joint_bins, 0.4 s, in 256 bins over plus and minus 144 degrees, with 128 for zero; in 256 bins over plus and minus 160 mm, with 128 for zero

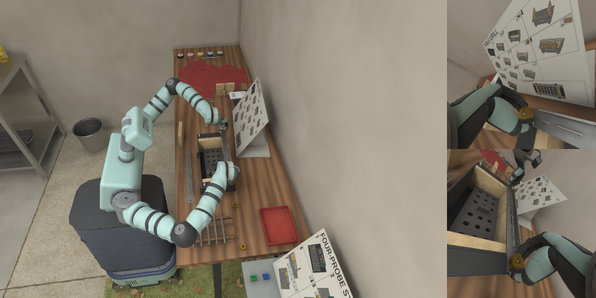R joints 108 68 -67 99 123 -75 26, 576 -112 992, 0 0 -100, 60 80 -1, 22, tips 13 23 104, 20 58 105, 6 57 105. L joints 137 66 -104 104 125 -117 151, 575 227 994, 0 0 -100, -60 -80 0, 21, tips 14 -23 104, 20 -57 105, 5 -57 105. Torso joints 123. Base. Camera 432 -904 2026, 9 69 -72, 99 -13 0

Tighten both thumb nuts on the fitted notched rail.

141 125 114 135 114 116 186 17 129 132 127 128 125 128 127 126 128 114 141 145 135 113 152 77 15 128 124 127 127 131 127 128 130 127 128 128 128 128
